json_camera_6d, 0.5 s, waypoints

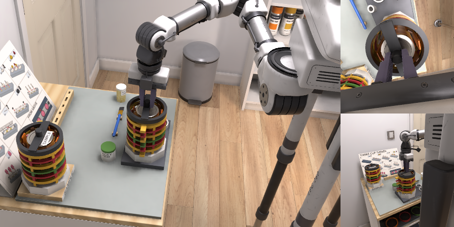R -69 -34 1243, -8 77 64, 98 17 -8, 19. Base. Camera 1005, 8 -76 -64
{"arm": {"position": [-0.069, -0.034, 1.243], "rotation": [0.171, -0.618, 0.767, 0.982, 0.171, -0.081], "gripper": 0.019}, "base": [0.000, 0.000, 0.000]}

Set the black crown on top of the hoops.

{"arm": {"position": [-0.070, -0.030, 1.247], "rotation": [0.171, -0.618, 0.767, 0.982, 0.171, -0.081], "gripper": 0.000}, "base": [0.000, 0.000, 0.000]}
